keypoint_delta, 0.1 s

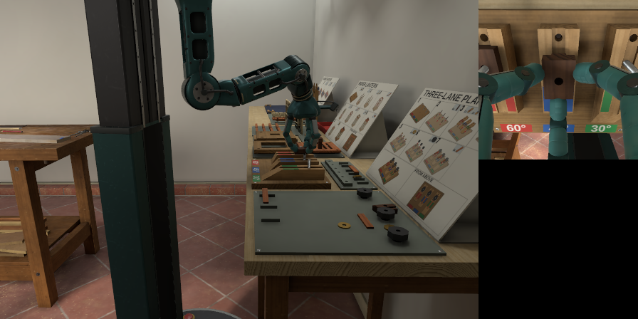R 195 236 995, 3 100 0, -53 2 -85, 32, tips 0 -24 153, 21 12 153, -21 12 152. Base. Camera 321, 0 26 96, 100 1 0

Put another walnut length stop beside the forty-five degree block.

R500503500492500487508500513t500507497i493492497m504498499 B500500500
